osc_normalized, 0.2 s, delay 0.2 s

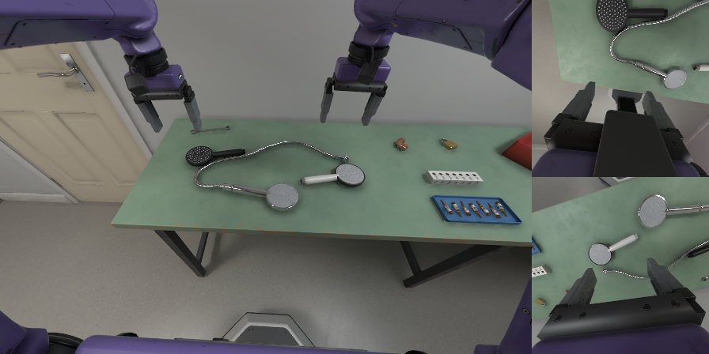R 558 -167 257, -1 1 -100, 6 100 1, 90. L 515 232 252, 0 -5 -100, 2 -100 5, 87. Camera 128 3 522, 65 3 -76, 5 -100 0

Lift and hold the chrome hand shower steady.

[-0.053, 0.170, -0.169, 0.038, 0.022, -0.366, -0.79, -0.052, -0.055, -0.113, -0.251, 0.010, 0.113, -0.60]
